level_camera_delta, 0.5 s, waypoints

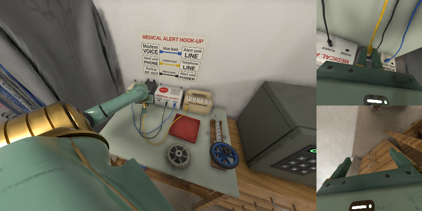R 451 635 -95, 0 100 0, -69 0 73, 110. L -82 522 577, 5 86 51, -100 0 8, 14. Base. Head 47 43. Camera 1410, 0 68 73, 100 0 0

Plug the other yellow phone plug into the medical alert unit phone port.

R500500500500500500500 L576526527500523500486 B500500500 E497501
